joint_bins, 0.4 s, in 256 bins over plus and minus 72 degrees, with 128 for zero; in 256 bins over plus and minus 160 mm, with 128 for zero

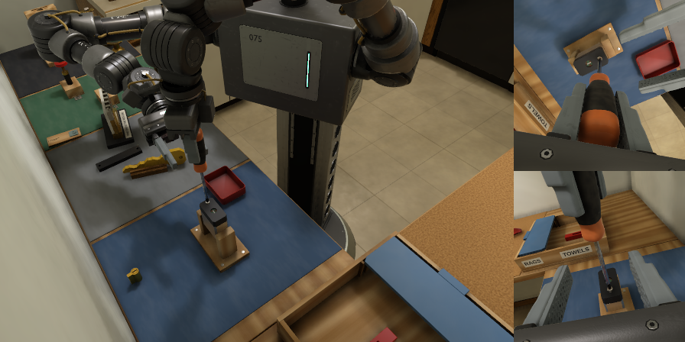R joints 98 49 -100 138 -11 -27 -81, 479 -45 1136, 48 84 -26, 87 -49 0, 60. L joints 142 -7 -125 82 -56 57 -68, 506 2 1193, 1 1 -100, -92 -38 -1, 29. Torso joints 720. Base. Camera 920 370 1689, -60 -35 -72, -46 89 -4

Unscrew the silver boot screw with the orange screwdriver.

128 128 128 128 128 128 128 138 120 130 142 122 104 121 206 0 128 128 128 128
